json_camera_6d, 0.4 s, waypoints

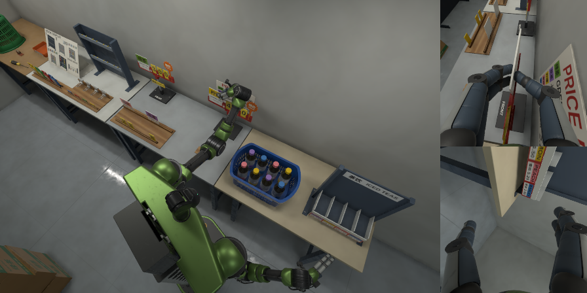R 530 613 1182, 83 -15 54, 15 -87 -47, 126, tips 0 -75 146, 12 74 147, -12 74 147. L 1 -337 1510, -72 7 69, 45 -72 53, 0, tips 0 7 144, 12 -7 146, -12 -7 146. Base. Camera 1442, -1 -52 -86
{"right": {"position": [0.530, 0.613, 1.182], "rotation": [-0.535, -0.471, 0.701, 0.151, -0.870, -0.469], "gripper": 0.126, "thumb": [0.000, -0.075, 0.146], "index": [0.012, 0.074, 0.147], "middle": [-0.012, 0.074, 0.147]}, "left": {"position": [0.001, -0.337, 1.510], "rotation": [-0.534, -0.691, -0.487, 0.447, -0.720, 0.531], "gripper": 0.000, "thumb": [0.000, 0.007, 0.144], "index": [0.012, -0.007, 0.146], "middle": [-0.012, -0.007, 0.146]}, "base": [0.000, 0.000, 0.000]}

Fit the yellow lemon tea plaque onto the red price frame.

{"right": {"position": [0.530, 0.613, 1.183], "rotation": [-0.535, -0.472, 0.701, 0.151, -0.870, -0.470], "gripper": 0.126, "thumb": [0.000, -0.075, 0.146], "index": [0.012, 0.074, 0.147], "middle": [-0.012, 0.074, 0.147]}, "left": {"position": [0.000, -0.331, 1.521], "rotation": [-0.533, -0.691, -0.488, 0.447, -0.720, 0.531], "gripper": 0.000, "thumb": [0.000, -0.010, 0.135], "index": [0.012, 0.010, 0.137], "middle": [-0.012, 0.008, 0.139]}, "base": [0.000, 0.000, 0.000]}
